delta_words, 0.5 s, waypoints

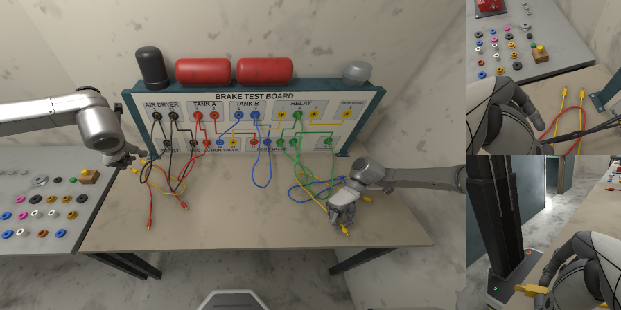R 400 665 251, 12 83 -54, -98 1 -21, 0, tips 18 38 122, 21 63 123, 7 47 71, -11 45 63. L -327 462 415, 34 83 44, 92 -39 2, 10, tips 17 -32 122, 18 -70 124, 6 -46 80, -11 -43 71. Base. Head -1 47. Camera 705, 0 73 68, 100 0 0

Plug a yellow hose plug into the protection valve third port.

R up 11 tipaway 0 close 1t502520491i501482490m500500497r500502497 L right 0 tipaway 0 open 1t500500500i500500500m500500500r500500500 B500500500
